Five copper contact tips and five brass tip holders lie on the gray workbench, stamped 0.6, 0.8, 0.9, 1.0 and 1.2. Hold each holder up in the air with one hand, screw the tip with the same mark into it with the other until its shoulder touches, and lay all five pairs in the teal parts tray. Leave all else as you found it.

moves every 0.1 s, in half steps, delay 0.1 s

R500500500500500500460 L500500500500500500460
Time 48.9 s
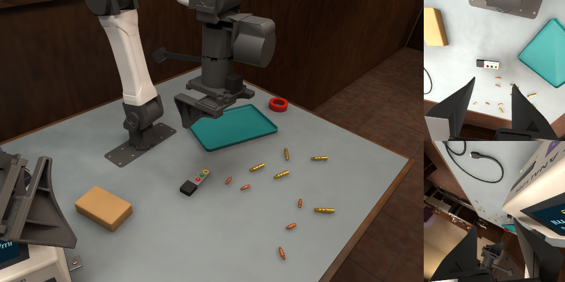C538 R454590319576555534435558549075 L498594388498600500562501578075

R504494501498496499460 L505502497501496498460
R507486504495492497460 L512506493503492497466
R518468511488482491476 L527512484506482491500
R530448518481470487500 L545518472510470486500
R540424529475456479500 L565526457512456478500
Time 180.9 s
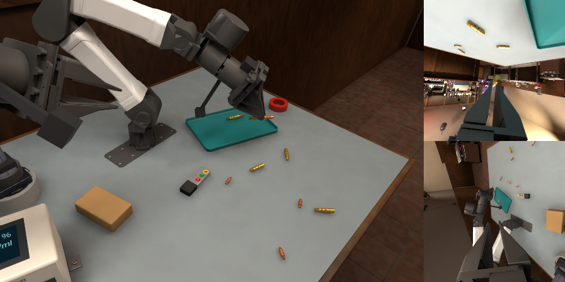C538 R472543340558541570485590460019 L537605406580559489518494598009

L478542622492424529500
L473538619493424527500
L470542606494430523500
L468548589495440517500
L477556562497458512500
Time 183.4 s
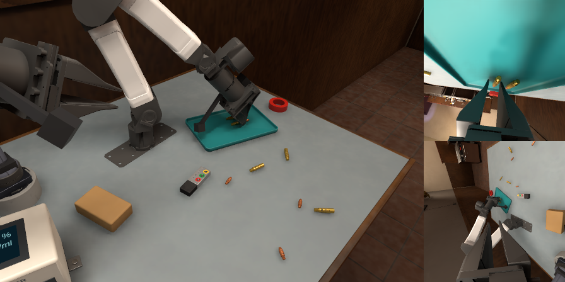C538 R472543340558541570485590460019 L529630436554577533451497587022

L504458501
L510436492498498499508
L508434469491494502500
L506448438484486506500
L497470402477478515500
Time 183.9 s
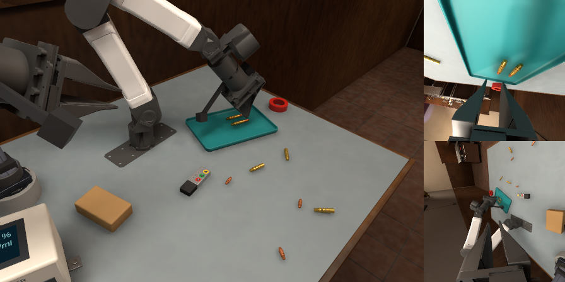C538 R472543340558541570485590460019 L529621433552580532449499586030

L487488377476468519500
L474500363484462523500
L463502358492458521500
L455496358507454514500
L451488363517456507500
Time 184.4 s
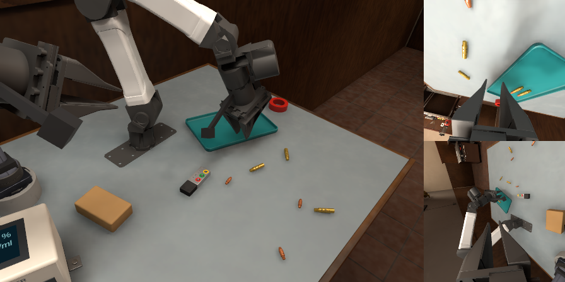C538 R472543340558541570485590460019 L525619406532590530429501570030

L452486376524460494500
L456492391529468485500
L473516423523480483500
L493538448516490488500
L505542474
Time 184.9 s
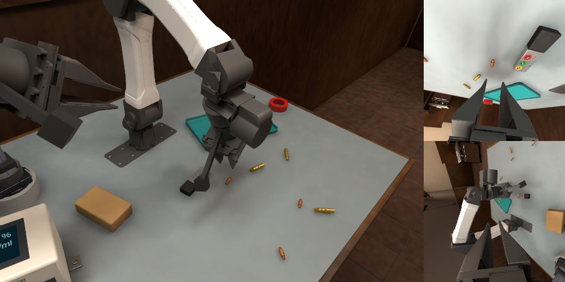C538 R472543340558541570485590460019 L517620382526582550414496551030

L510534484
L508526492
L504522499
L500516500
hold
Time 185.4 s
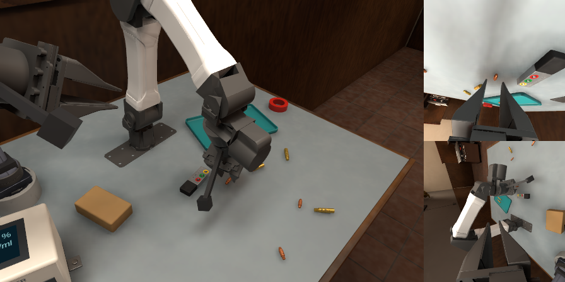C538 R472543340558541570485590460019 L518626379527581552413497550030

L501504502
hold
hold
L500512506
L501518511
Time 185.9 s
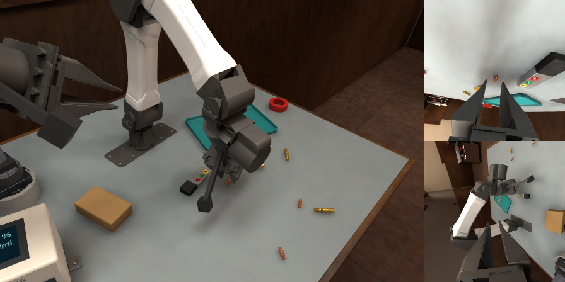C538 R472543340558541570485590460019 L518626379527581552413497550030

L499520510502498501500
L500516508
L500512506
hold
hold
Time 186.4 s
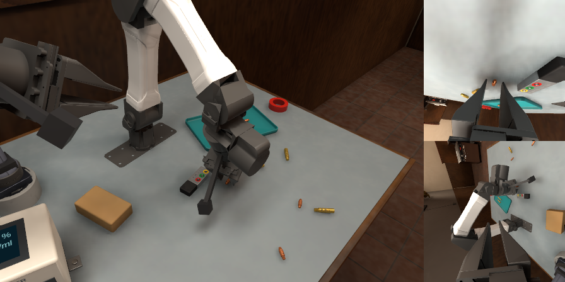C538 R472543340558541570485590460019 L518629381526581553413497549030

hold
hold
L501504504502500501470
L501504502
hold
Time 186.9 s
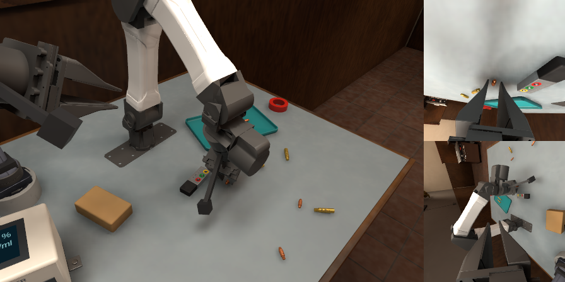C538 R472543340558541570485590460019 L518629381526581553413496549012

hold
hold
hold
L501498502
L499486502500500500500
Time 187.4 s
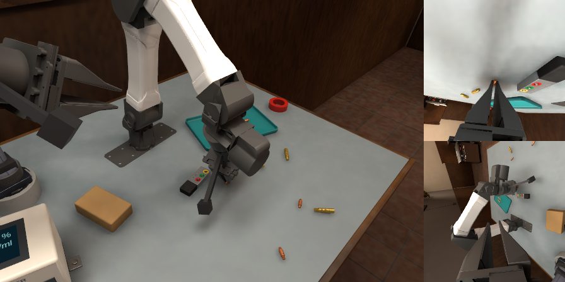C538 R472543340558541570485590460019 L518629381526581553413496549007

L498466499498502499500
L495440497496504501500
L487432488488516505500
L476440475482532514500
L467456462476550519500
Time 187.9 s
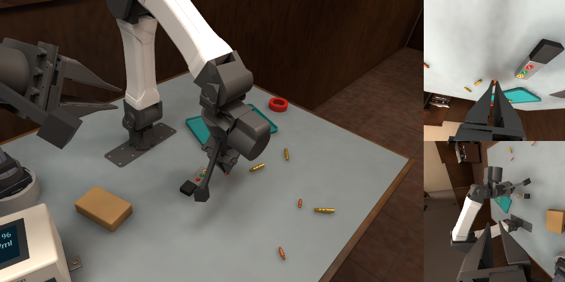C538 R472543340558541570485590460019 L516621380527583548416496554007

L463466451472564520500
L464470447469572517500
L464472449470578513500
L465470453473580507500
L468470456475582502500
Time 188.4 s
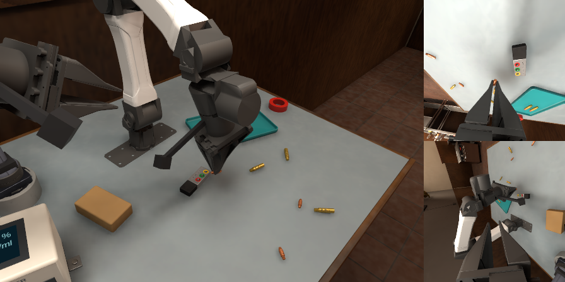C538 R472543340558541570485590460019 L509614369532594514452503588007

L471468459474580495500
L475466462476580489500
L478464465477580484500
L480462466478580480500
L481460468478578474500
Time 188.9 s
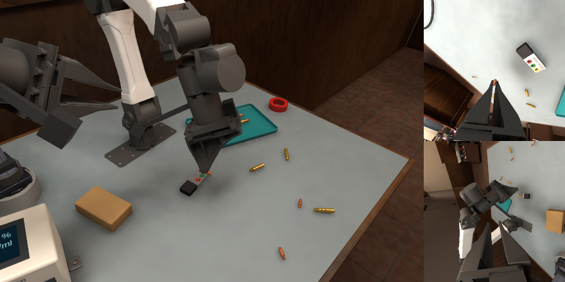C538 R472543340558541570485590460019 L504606361535591477510521597007

L483458469479576470500
L483456471480574466500
L485456471481572462500
L484454473480572458500
L486452476479568453500
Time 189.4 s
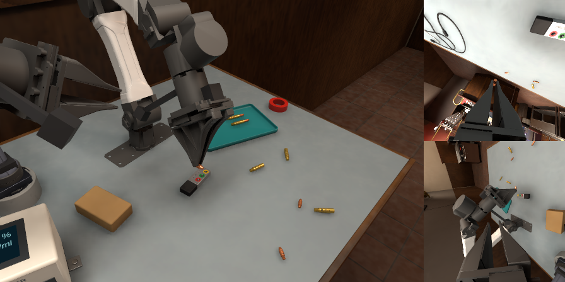C538 R472543340558541570485590460019 L500597354533576445565524572007

L486448476480566451500
L484446475481564447500
L484444475479562445500
L483442477478558441500
L481440478479556439500
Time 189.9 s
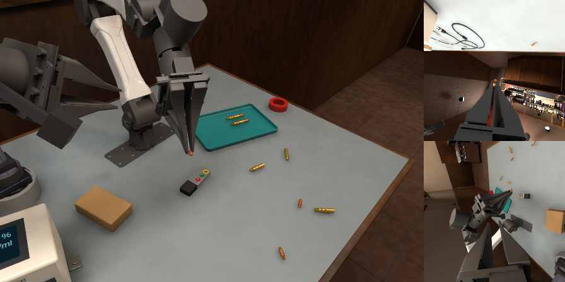C538 R472543340558541570485590460019 L497586349525555420595500530007

L480436480479554437500
L478434482478550436500
L473432485476548434500
R498500499500500500507 L468432487476544436500
R503504505 L468434489477538438500
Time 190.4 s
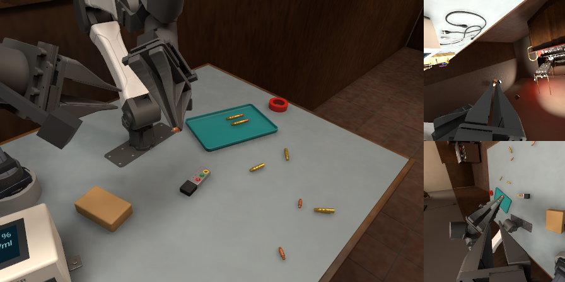C538 R472543340558541570485590460019 L493572345512531406590456497007

R508508508 L468442487481532447500
R513512514499500498500 L467452483486524459500
R516516519 L468464481491516471500
R514516516 L468472481
R511512511 L477476486
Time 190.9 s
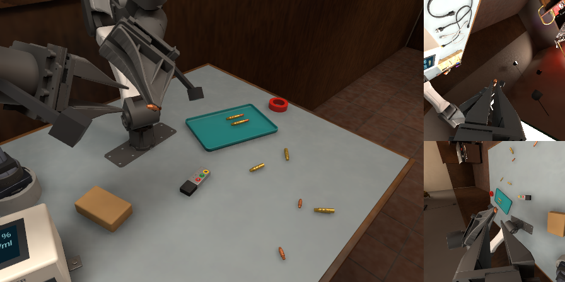C538 R474545342558541570486590459026 L486563342500519402570430487007

L487476493495500495500
R503506505
hold
hold
hold
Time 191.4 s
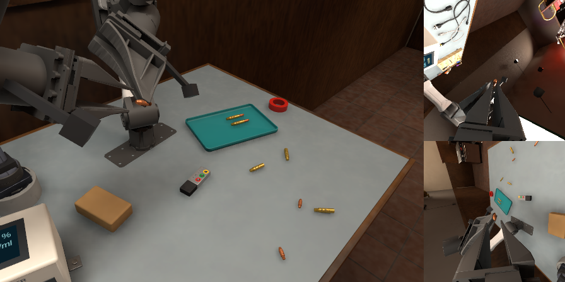C538 R474545343558541570486590459026 L484561341500518402568428487007

R508512510501498502500
R514518518501496502500
R514520518502496501500
R510516515502496501500
hold
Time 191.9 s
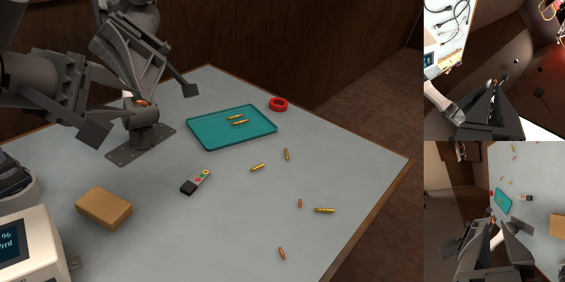C538 R476547345557540572487591460026 L484561341500518402568428487007

hold
hold
hold
hold
R503504505501498502474
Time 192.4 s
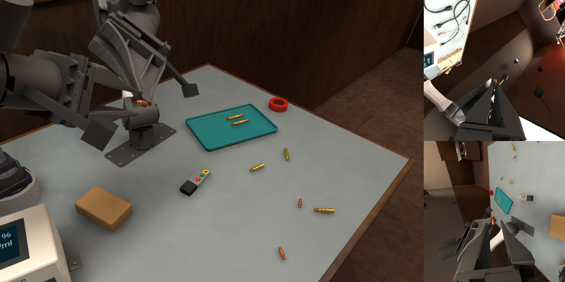C538 R477548346557540572487591460026 L484561341500518402568428487007

hold
hold
R499502504500500500500
hold
hold
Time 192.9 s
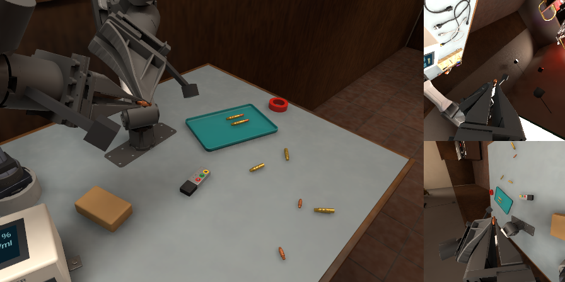C538 R477548346556540572487591460006 L484561341500518402568428487007

hold
hold
L501490498496500499520
R501502502
hold
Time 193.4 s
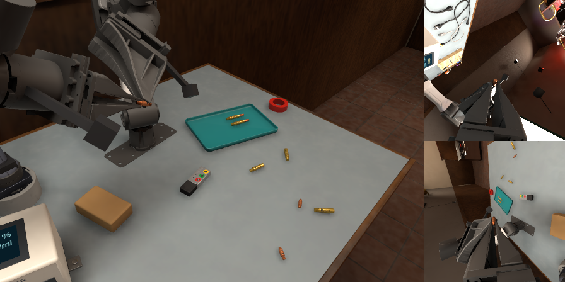C538 R477548346556540572487591460006 L484560341500518402568428487020

hold
L503496503
L511502507
R499500498 L521514514501498502504
R494496492 L531528523504496509500
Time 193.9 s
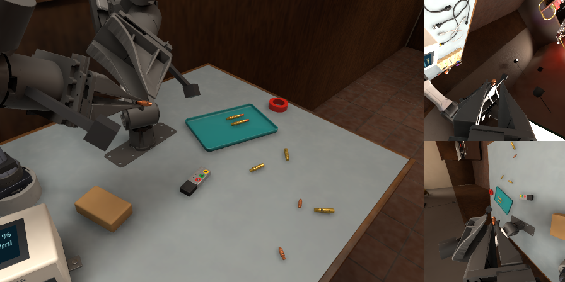C538 R477548346556540572487591460006 L485560341500517401568428488027

R485488486499502502500 L538536527508488519500
R475478471499504502500 L546540522511480530500
R472472464 L549540519514470543500
R476470467501504498500 L554546516519460555500
R483476479 L556548515519454561500
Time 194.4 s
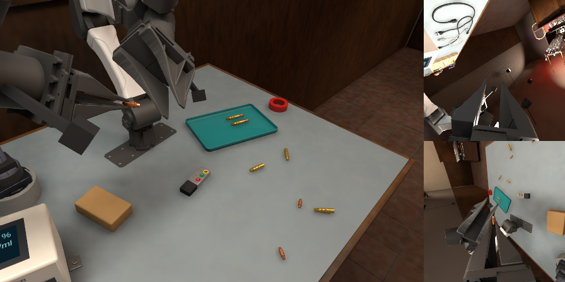C538 R473546341557541571484590460006 L494568346510525404582443494031

R488484491 L556544517519448561500
L555540521518446558500
L554542523516444558500
L551542526514440557500
L546542529512438555500
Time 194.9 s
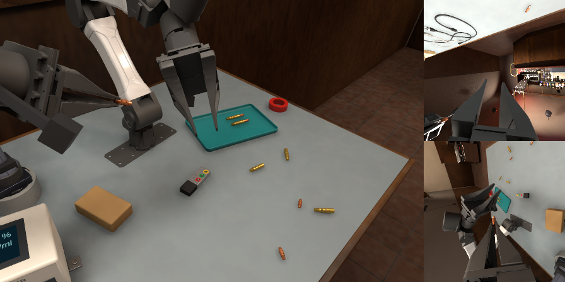C538 R472544340558541570484590460006 L506578350530547417595483525031

L546540529513436553500
L546538531511434551500
L546538531512432547500
L543536532511430544500
L543536534512430542500
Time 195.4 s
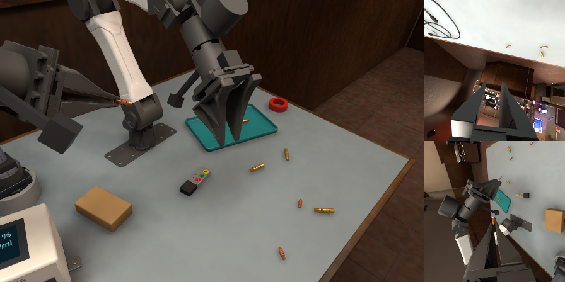C538 R472544340558541570484590460006 L515587356543568440573513567031

L543536534511428538500
L544536536511426536500
L546534539510424532500
L546534543511422528500
L546534545512422524500
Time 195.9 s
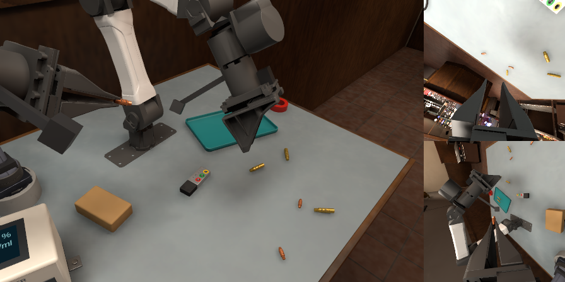C538 R472544340558541570484590460006 L524594364546584472522520595031

L545536549515422523500
L546536553516420519500
L545536555517420515500
L547536558518420511500
L548534562521420508500
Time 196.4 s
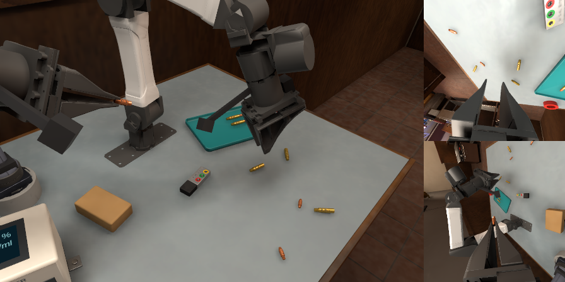C538 R472544340558541570484590460006 L534602375538592507462509592031

L549534567524420504500
L550534571527420499500
L548534577528422495500
L546532583531424492500
L546528591534426488500
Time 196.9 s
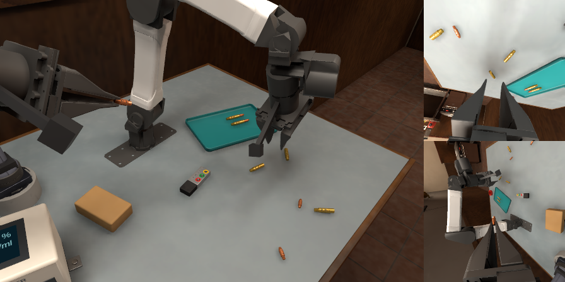C538 R472544340558541570484590460006 L543609390522588542417494556031

L545530588537432485500
L544536584535440484500
L541548565529454485500
L536558543519470491500
L529558524512484495500
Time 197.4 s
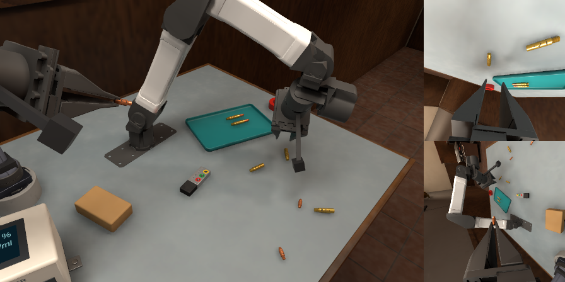C538 R472544340558541570484590460006 L552617406505573568401495512031

L522548512505494497500
L515534504
L508526500
L503520503
hold
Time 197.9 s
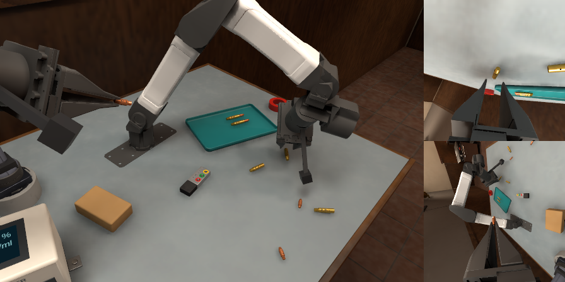C538 R472544340558541570484590460006 L556625408504571570400497508031

L499508502
hold
hold
hold
L499514504
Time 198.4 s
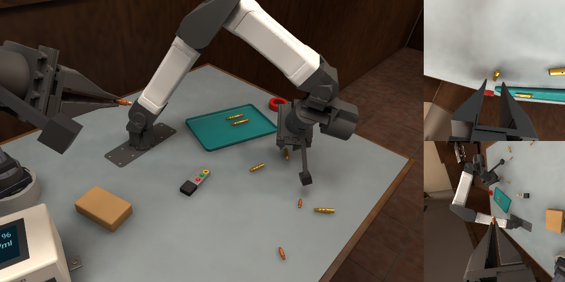C538 R472544340558541570484590460006 L556626408504571570400497508031

L498522506
L498522506501500502500
L499518504
hold
hold
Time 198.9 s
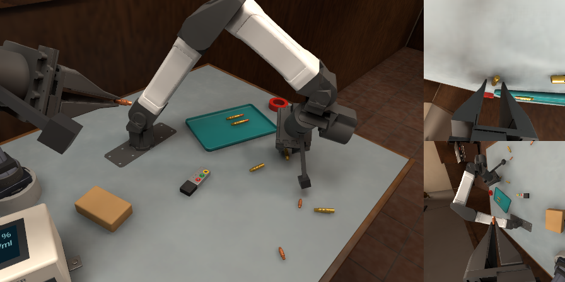C538 R472544340558541570484590460006 L556629408503571570400497508031

L498508506
hold
hold
L499510504501500502470
L499508504
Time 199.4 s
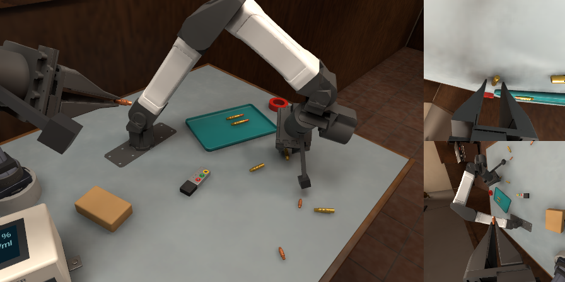C538 R472544340558541570484590460006 L556628408503571570400497508028

hold
hold
hold
hold
L499502504
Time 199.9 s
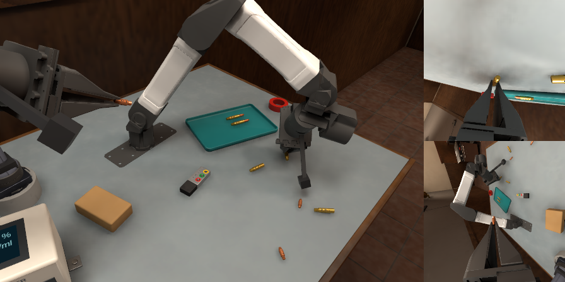C538 R472544340558541570484590460006 L556628408503571570400497508009

L498492501
L494474498500500500500
L491450494496502499500
L487434478490512499500
L482432452479528503500
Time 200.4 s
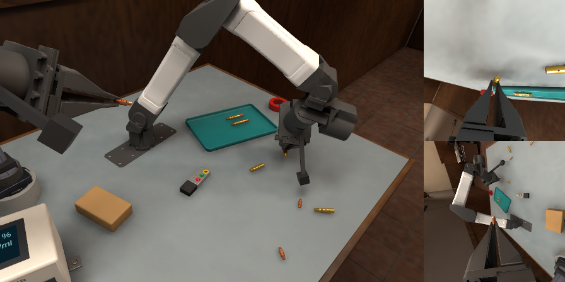C538 R472544340558541570484590460006 L554624408503571570401495509009

L476444427468546504500
L469458413464560505500
L464466408464570505500
L464468410467574501500
L463466414469576498500
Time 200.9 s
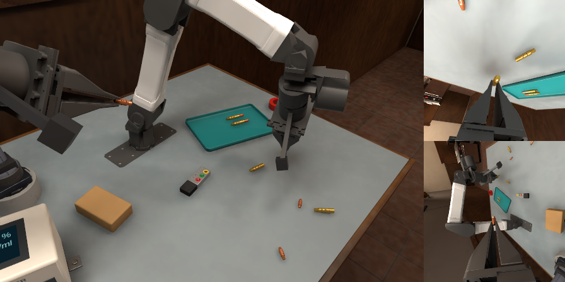C538 R472544340558541570484590460006 L549614392524586546411500546009

L462464418472578495500
L461462421476580489500
L462462426479580486500
L460460432480580480500
L459462437483580477500
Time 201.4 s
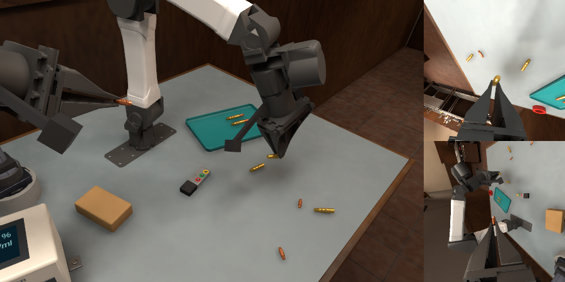C538 R472544340558541570484590460006 L542607374545589508452516586009

L456460441486578474500
L455460443489578470500
L457458445490576466500
L456458449491574463500
L455456453492572459500
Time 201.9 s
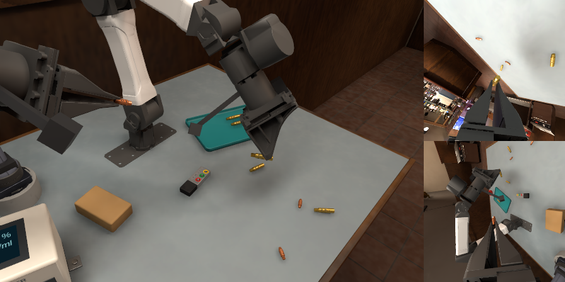C538 R472544340558541570484590460006 L533599362557577470512529595009

L454456455493570455500
L455454459494568451500
L454456461495566449500
L453454465494564445500
L451454466494562443500
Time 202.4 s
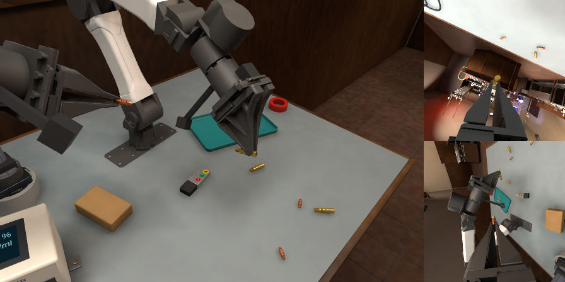C538 R472544340558541570484590460006 L523589353556555437565518574009

L449452468493560440500
L446452469492558438500
L445452473492554436500
L442452476491552433500
L439452480489548433500
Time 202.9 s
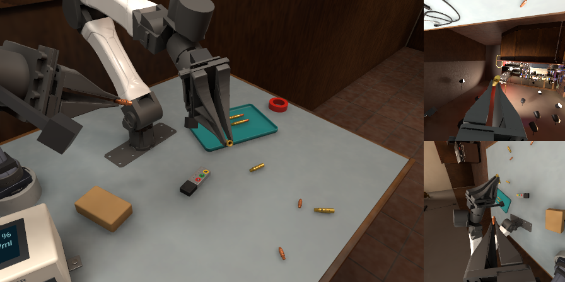C538 R472544340558541570484590460006 L512579346542528413591484539009

L438452486487546430500
L435450489485544430500
L432450492484540428500
R498492499499502498500 L431452494483536429500
R499494502497504495500 L433456495484532436500
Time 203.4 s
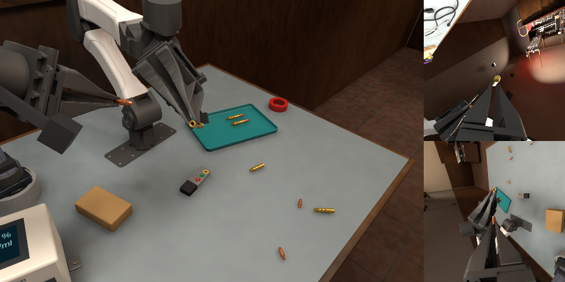C538 R472544340558541571484590460006 L499569344519503402580441513009

R501494504498510493500 L439460494485526446500
R501496513499512489500 L444466492488518458500
R502500517498510491500 L451470489491512471500
R505502514 L462474486
R504500509499504496500 L478482488498502491500
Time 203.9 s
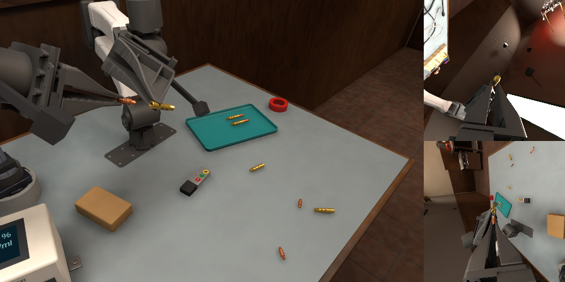C538 R472544342564540565485590459006 L487562342501491400558419508009

R503502505 L489484493
hold
hold
hold
L500492500
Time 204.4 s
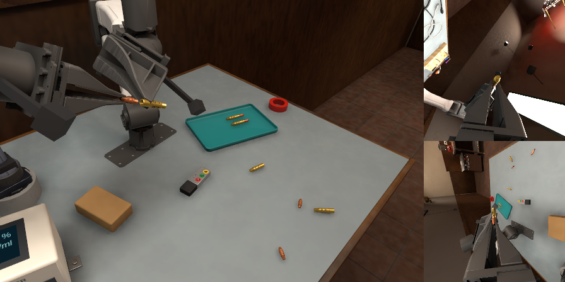C538 R473544342565540565486590459006 L485561341501491400557418507009

hold
hold
R501500502504496501500
R503502503503492503500
R504504507505488503500
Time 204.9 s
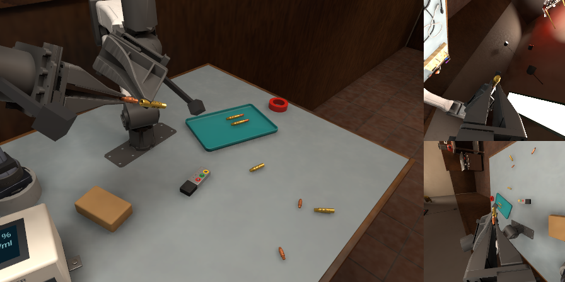C538 R473544342564539566486590460006 L485561341501491400557418507009

R508502502503490503500
R506500502503492503500
hold
hold
R502498501
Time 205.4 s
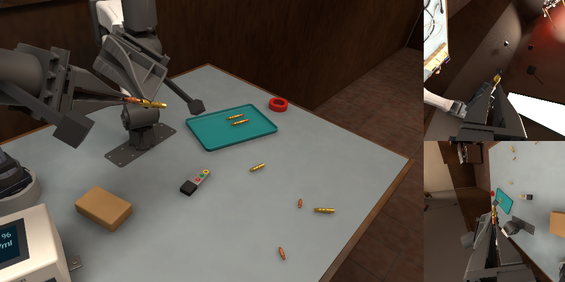C538 R473545343559539570486591461006 L485561341501491400557418507009

hold
hold
hold
R504502499
R506506500
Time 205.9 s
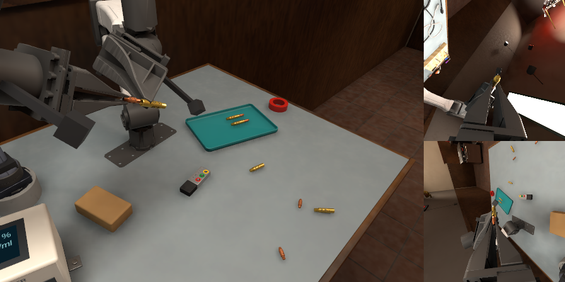C538 R474545343559539570486591461006 L485561341501491400557418507009

R507508504
R508508508
R509508506
R507506506
hold
